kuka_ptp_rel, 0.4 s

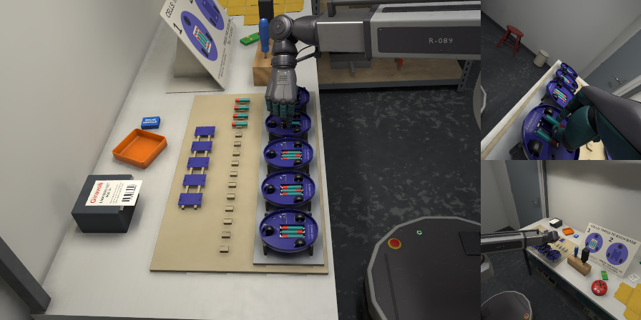R joints 23 81 95 41 -97 -111, 564 -89 61, 1 12 -99, 7 99 13, 0, tips 15 37 122, 17 58 122, 7 33 75, -8 29 68, -17 31 60. Torso joints 689. Base. Camera 546 790 778, 13 -71 -69, -99 -8 -10

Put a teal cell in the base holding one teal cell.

PTP_REL {A1 0.04, A2 -0.62, A3 3.1, A4 0.13, A5 0.13, A6 -0.31}
GRIP(0.3)
SET_thumb({thumb_x 0.1, thumb_y -0.6, thumb_z 0.3})
SET_index({index_x 0.2, index_y 1.2, index_z -0.1})
